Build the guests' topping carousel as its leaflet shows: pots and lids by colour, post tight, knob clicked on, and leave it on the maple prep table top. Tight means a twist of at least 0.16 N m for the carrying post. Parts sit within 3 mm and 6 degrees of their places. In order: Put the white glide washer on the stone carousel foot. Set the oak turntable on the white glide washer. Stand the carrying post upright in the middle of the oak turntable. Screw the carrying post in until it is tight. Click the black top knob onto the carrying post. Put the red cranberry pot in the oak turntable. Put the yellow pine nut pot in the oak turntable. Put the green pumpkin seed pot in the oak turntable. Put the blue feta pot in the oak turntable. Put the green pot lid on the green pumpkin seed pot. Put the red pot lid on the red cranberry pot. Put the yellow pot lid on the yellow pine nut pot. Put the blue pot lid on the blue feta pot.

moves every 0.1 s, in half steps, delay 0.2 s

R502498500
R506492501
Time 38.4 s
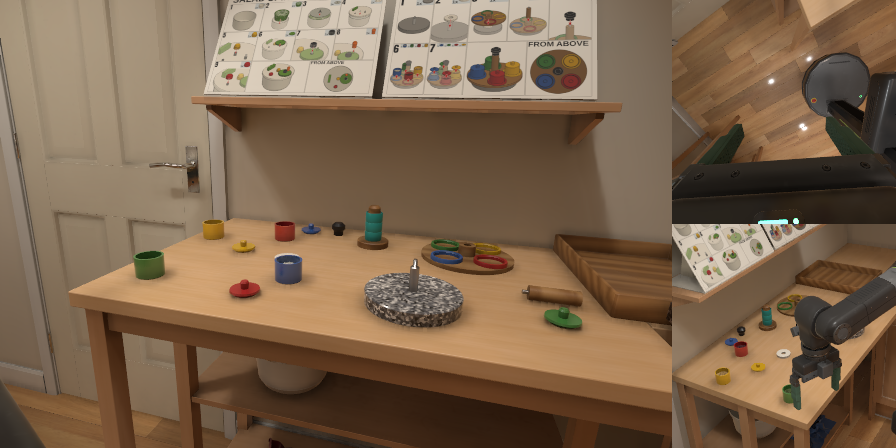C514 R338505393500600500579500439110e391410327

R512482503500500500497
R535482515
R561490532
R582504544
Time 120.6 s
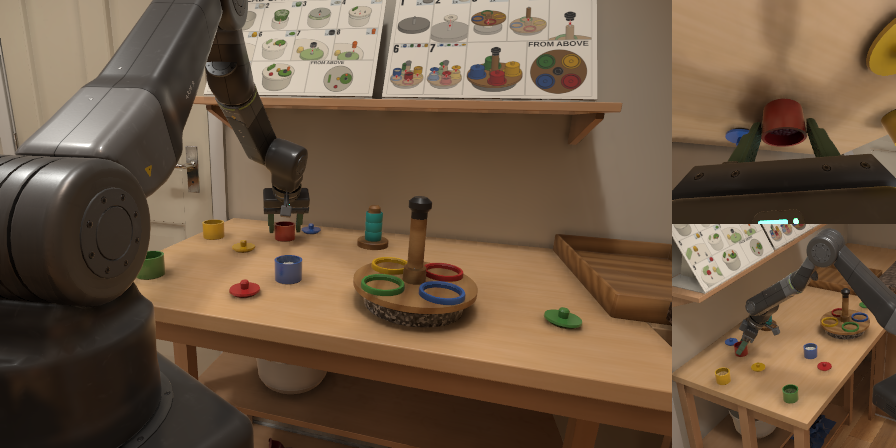C514 R467563505489585552402500479054e451447412

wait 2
R500484496
R503470492500496500500
R512462477500490500500
R526462458500484500500
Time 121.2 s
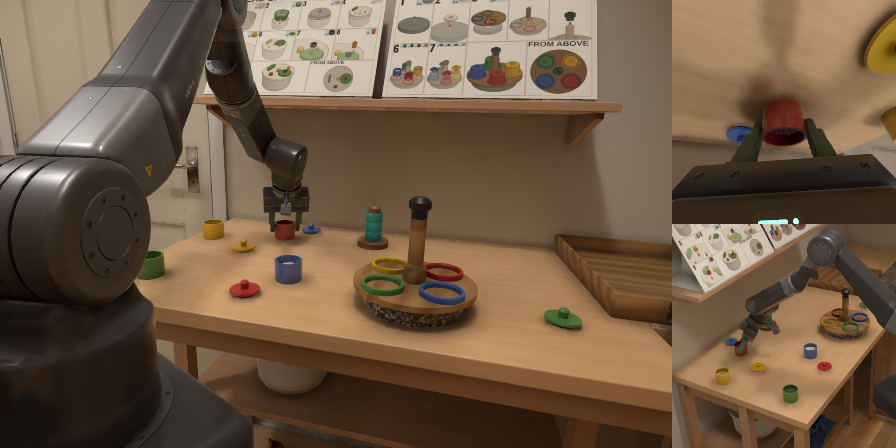C514 R467561504489585552402500478054e452445410

R546468438500478500500
R560478423500474502500
R568486420500472502500
R572486423500472500500
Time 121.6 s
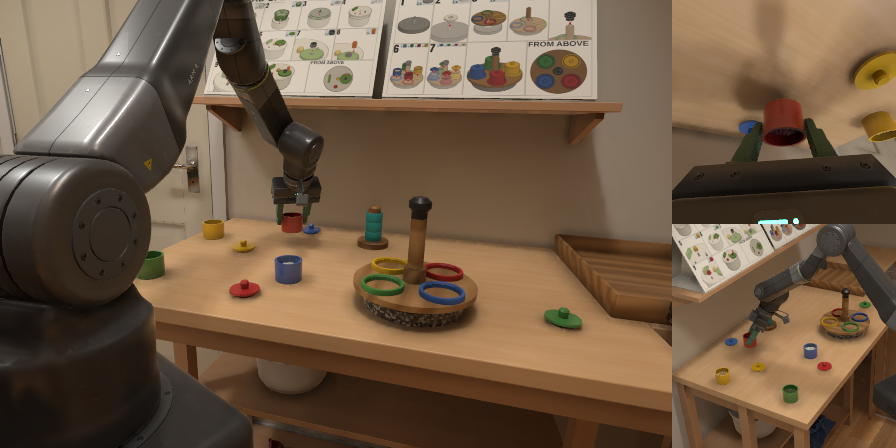C514 R476554492481585550407500463054e460438402

R575486427500470500500
R579484429500470500500
R583484432498470500500
R583482434498470500500
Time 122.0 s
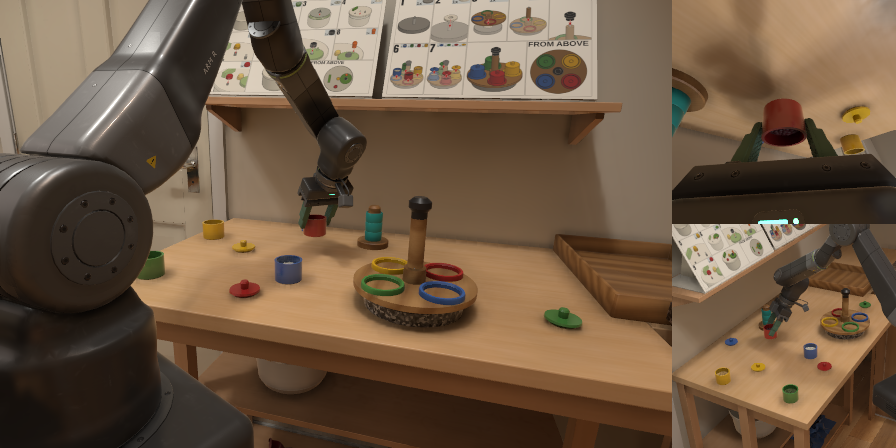C514 R492552476470584544417500444054e472435395

R583482436500470500500
R583484436500470500500
R583484436500470500500
R583484436500470500500
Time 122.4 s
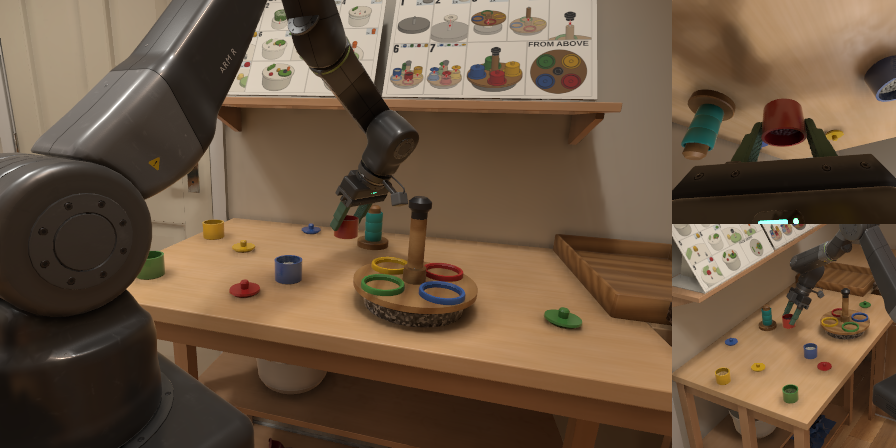C514 R510548462461585536432500426054e484436390

R581484433500470500500
R579486431498468500500
R577490427498468500500
R574492425500468500500
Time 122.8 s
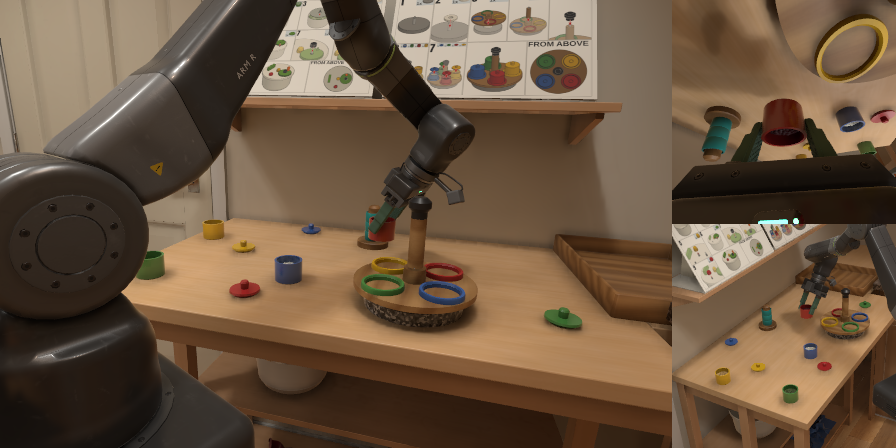C514 R528545447453585526452500413054e495440386

R568498420500468500500
R560502419500470500500
R545506426500474500500
R534506439500478500500
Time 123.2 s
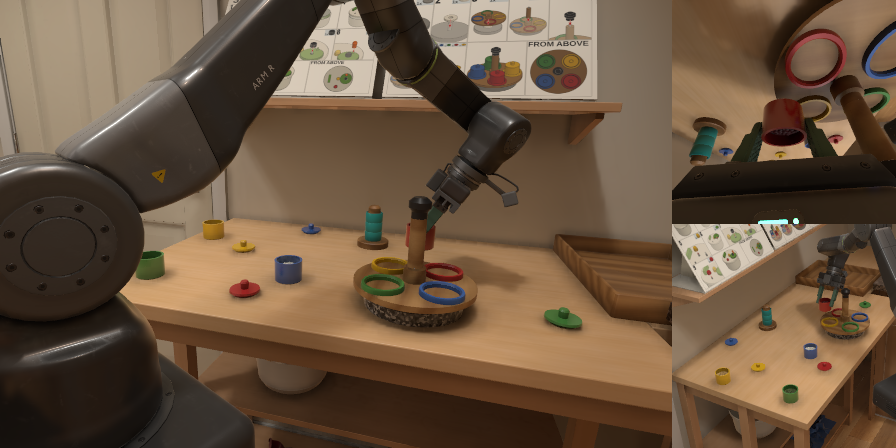C514 R543544430448584514474500404054e505445382

R520506458498484500500
R510506475498492498500
R503502488500496498500
R498498496
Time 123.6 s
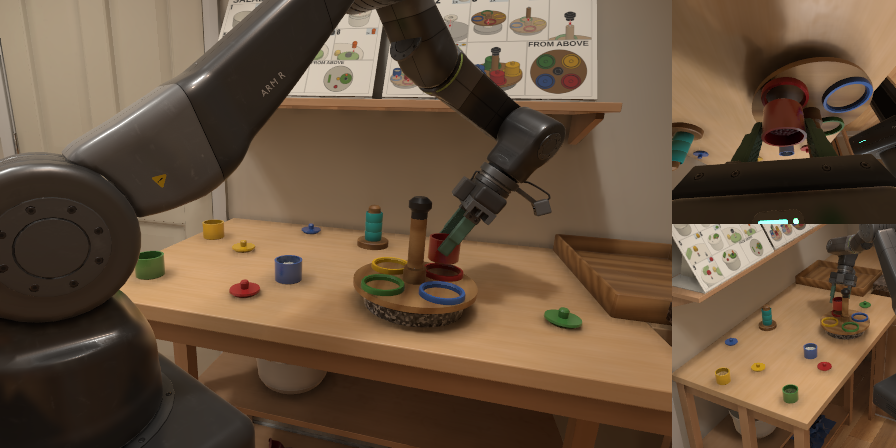C514 R549546420447585508485500401054e509447379

hold
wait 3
R496500500
hold
hold
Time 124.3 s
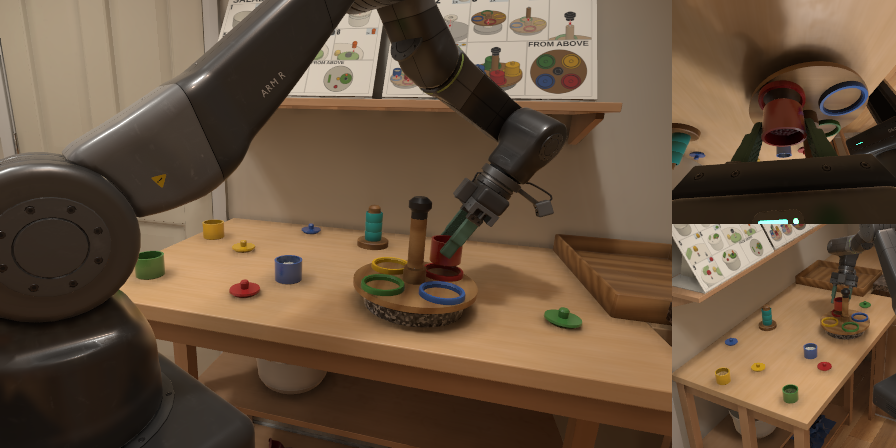C514 R549546420447585507486500401054e509447379

R498498500
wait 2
R496504500
R496512500
R498518500
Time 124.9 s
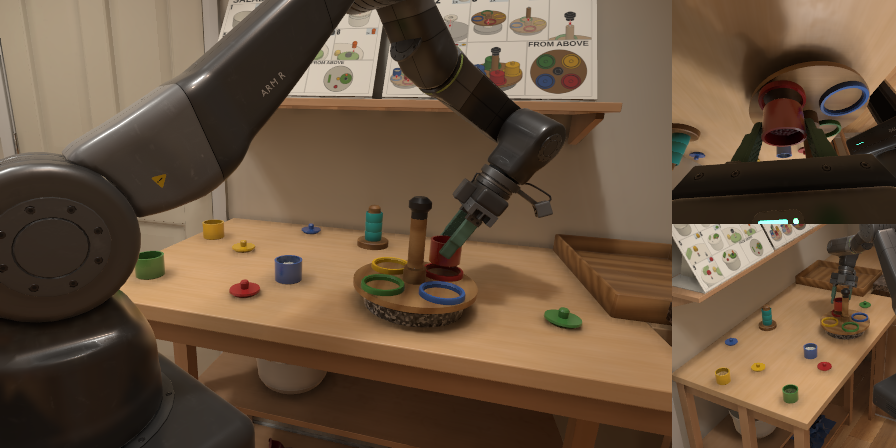C514 R549547420447585507486500401054e509447380

R498520498
R498518498
R498512500
R498504500
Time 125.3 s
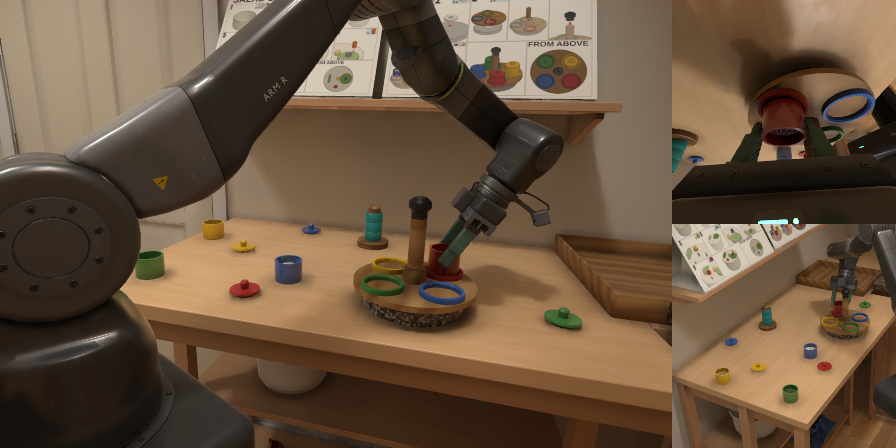C514 R549551420447585507486500401054e510449381

hold
hold
R498498500500500500514
hold
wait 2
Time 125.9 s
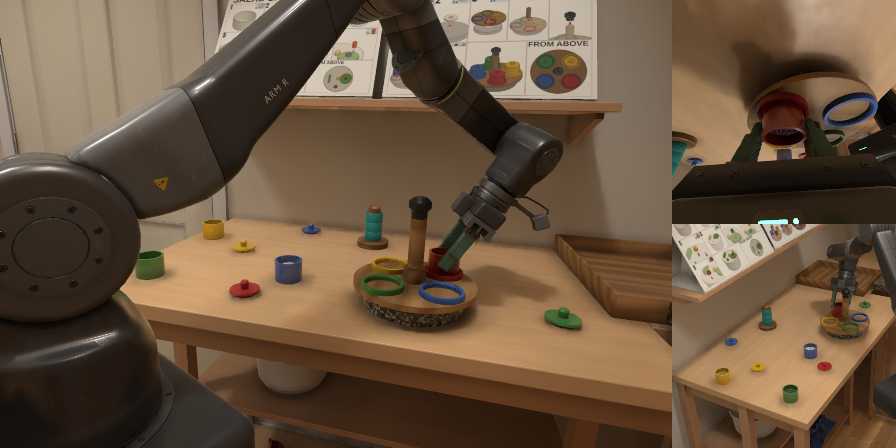C514 R549552420447585507486500401054e511449381

hold
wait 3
R496484498
R496468500
R493456507500496496500
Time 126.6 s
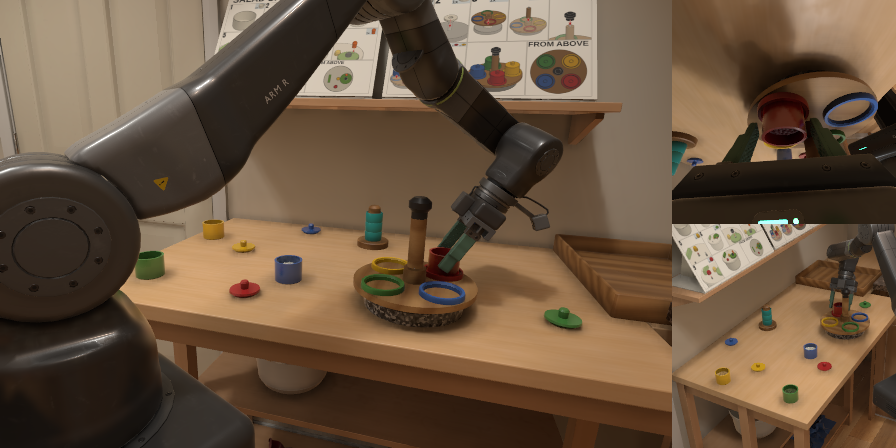C514 R549551420447585507486500401068e510449381

R484456519499490492500
R464468543497484486500
R446488563498482480500
R431502572500480478500
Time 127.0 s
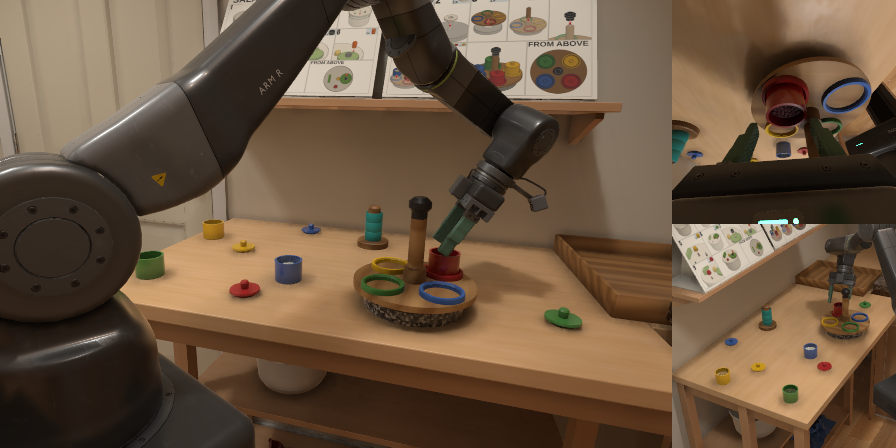C514 R547543423451587504491500400068e504444382

R423510571502478478503
R417512566502478480500
R412512560502478480500
R408510555504478480500
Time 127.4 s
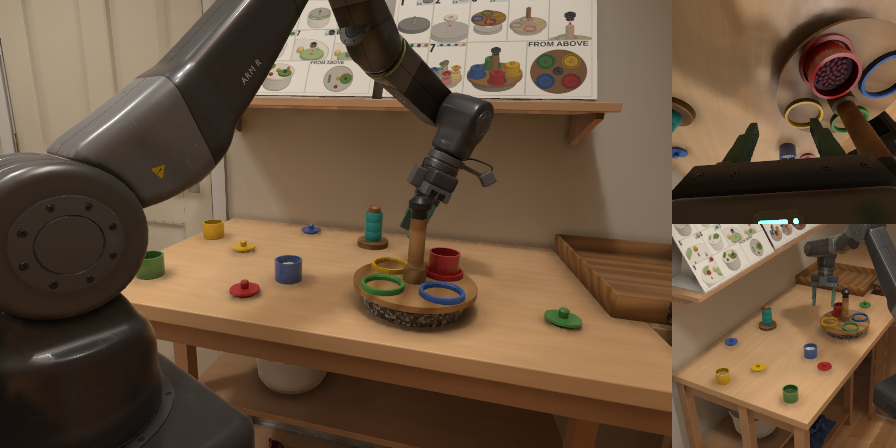C514 R531544439465594498507500400068e489439390

R407506549504480480500
R405506545506482480500
R401504543506482482500
R400504541506480484500
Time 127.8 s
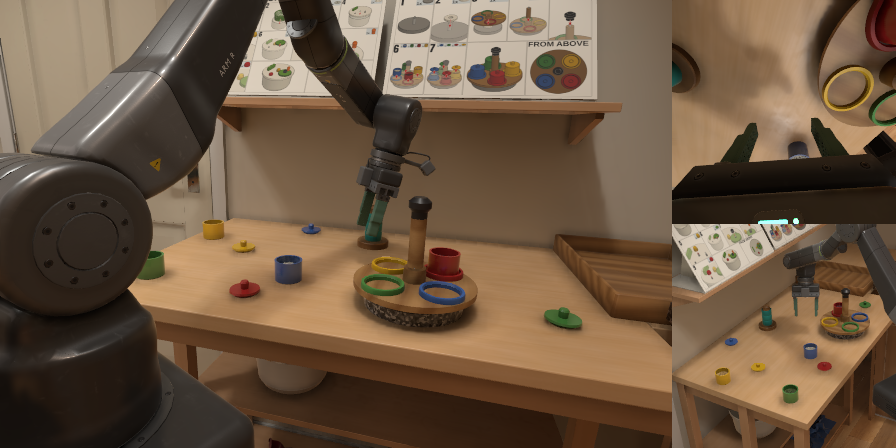C514 R512547451480598495523500403071e474435394

R402502541506482484503
R402502539508484485500
R400502539508482485500
R398502538508482485500
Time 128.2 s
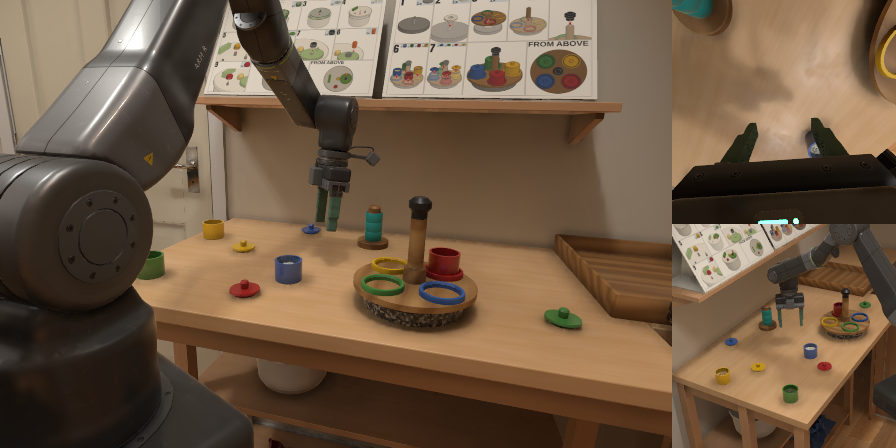C514 R490548461494600497536500407071e458433396

R400502539507484487500
R400502539507486489500
R401502543509486489500
R401504545509486489500
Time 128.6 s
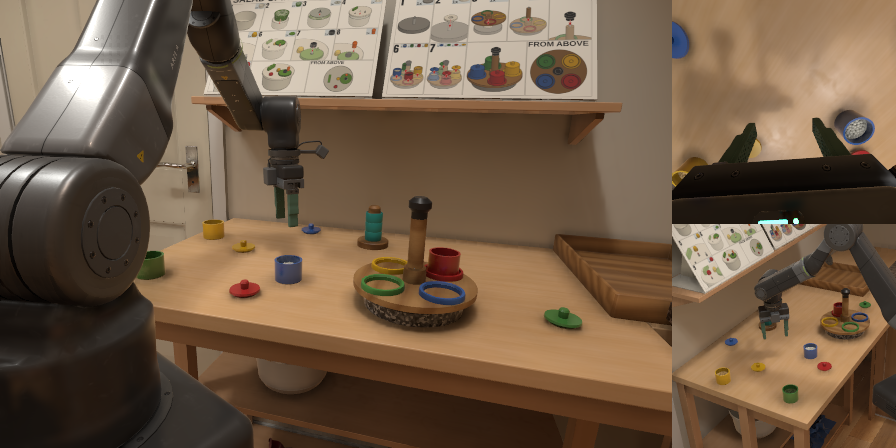C514 R467548470505600502548500412074e444433399

R403504547507486491500
R405504551507486491500
R408504555509488491500
R412506562509488491500
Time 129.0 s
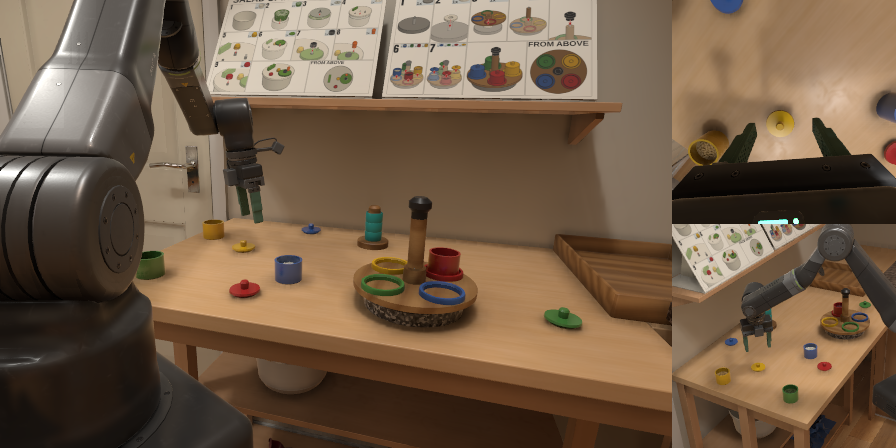C514 R446550481513599508557500418074e431438402

R417508564507488493500
R430508562507490495500
R447506553507492495500
R466506537504494496500
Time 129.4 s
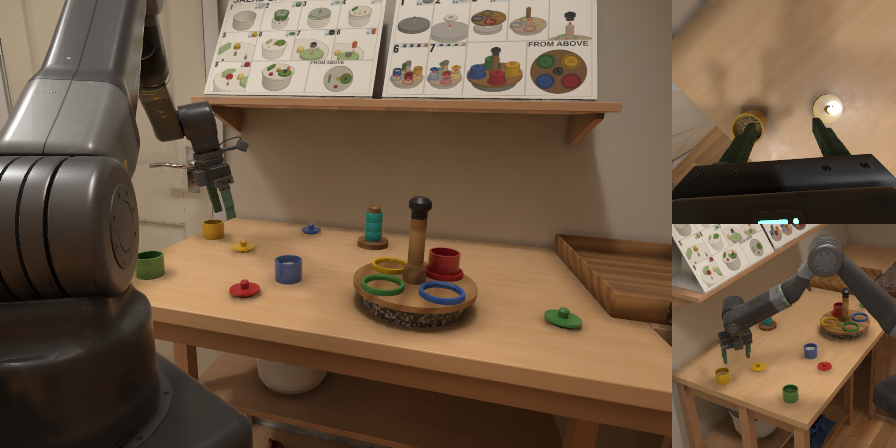C514 R427551495519597515564499423074e420447409

R480504520
R491500507502498500500
hold
R500498498502500500500
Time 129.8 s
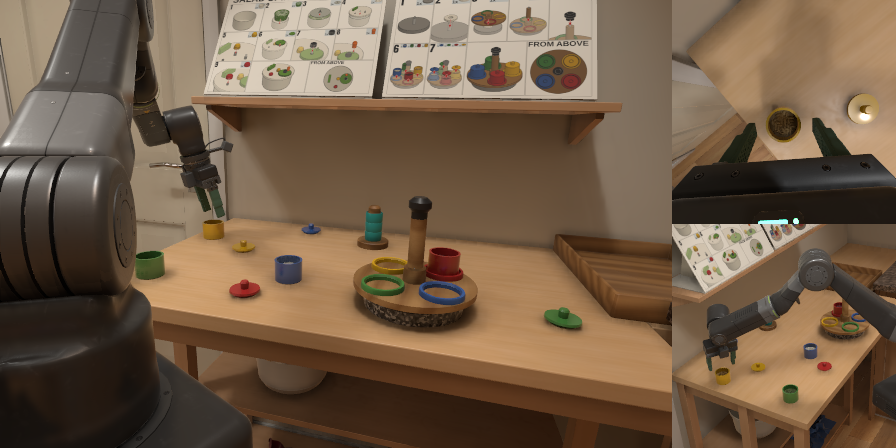C514 R420553503520596517567499426074e417452412

hold
R500500498
R502510496
R502522496
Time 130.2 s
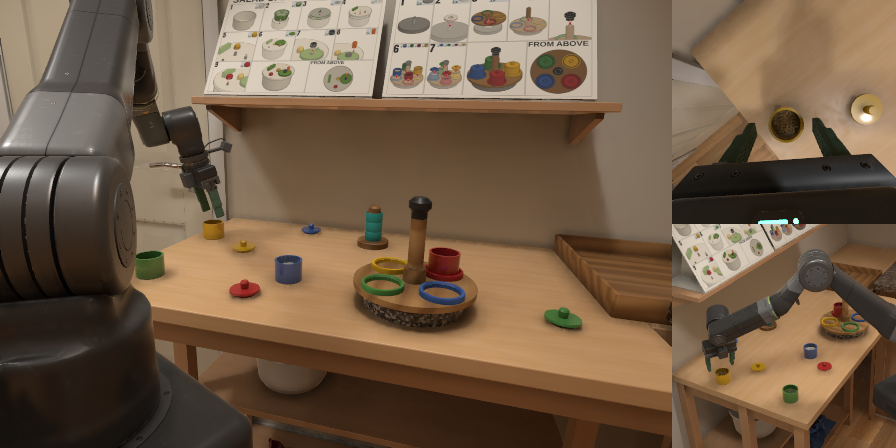C514 R420553503520596518567500426074e417452412

R502536498
R502546498
R502540496
R500522496
